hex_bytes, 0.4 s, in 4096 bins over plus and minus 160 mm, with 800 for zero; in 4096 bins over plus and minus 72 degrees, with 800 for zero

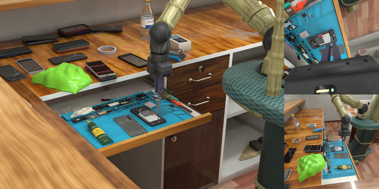R 69 732 1602, 0 100 0, 44 0 -90, 10. Camera 869, 0 42 91, 100 -1 0

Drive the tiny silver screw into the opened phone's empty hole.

7FC8008128057FF7E6F3B
